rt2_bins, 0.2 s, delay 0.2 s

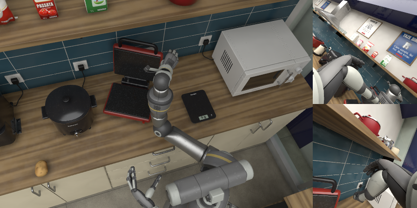R 584 -468 498, 37 -55 -75, -17 -83 53, 58, tips 13 4 104, 18 75 106, 3 74 105, -10 75 102, -24 77 91. L 398 85 580, 25 -97 1, -95 -25 -20, 81, tips 13 10 103, 18 -89 104, 3 -89 105, -11 -90 102, -24 -88 86. Camera 321 302 1503, 16 -45 -88, -89 -46 7

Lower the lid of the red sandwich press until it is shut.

0 159 112 112 120 142 139 73 128 128 128 128 128 128 128 128 128 128 128 128 128 128 128 128 128 128 128 128 128 0 128 128 128 128 128 128 128 128 128 128 128 128 128 128 128
